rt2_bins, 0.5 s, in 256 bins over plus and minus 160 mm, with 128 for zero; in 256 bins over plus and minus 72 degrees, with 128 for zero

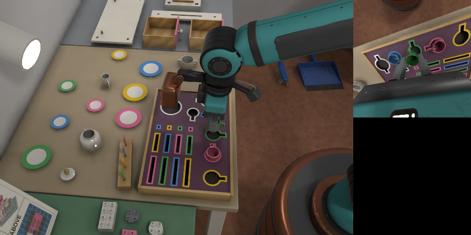R 535 -40 76, 0 -1 -100, 5 100 -1, 32. Camera 560 505 731, 8 -64 -77, -99 -12 0

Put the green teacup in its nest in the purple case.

0 128 130 127 127 128 129 195
